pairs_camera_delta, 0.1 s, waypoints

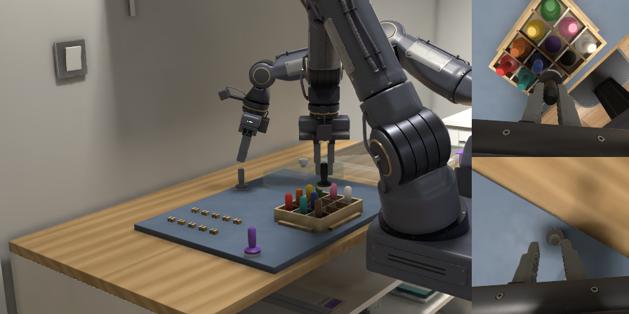R 17 -4 1834, -25 93 28, 13 -26 96, 28. L 200 28 1579, 3 97 25, 100 -1 -9, 16. Base. Camera 575, -4 -97 -25

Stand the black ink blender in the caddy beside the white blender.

R: position x=-3 y=-2 z=+7 rotation rx=+0.3 ry=+0.6 rz=+0.5 | L: position x=+31 y=-4 z=+14 rotation rx=+0.2 ry=+0.1 rz=-0.2 grip=-6 | base forward=+0 left=+0 turn_left=+0.0
